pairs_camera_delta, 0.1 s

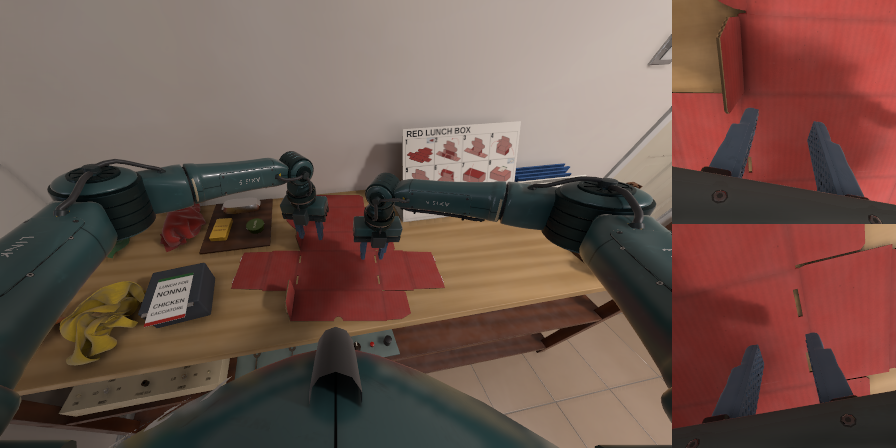R 98 82 611, -1 72 69, 100 0 1, 38. L -70 29 631, 8 72 69, 98 7 -19, 44. Base. Head 0 44. Camera 1339, 0 -72 -69

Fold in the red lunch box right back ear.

R: position x=+39 y=-14 z=+10 rotation rx=+0.1 ry=+0.1 rz=-0.1 grip=-38 | L: position x=+18 y=+25 z=-7 rotation rx=+0.5 ry=+4.4 rz=+7.0 grip=+40 | base forward=+0 left=+0 turn_left=+0.0
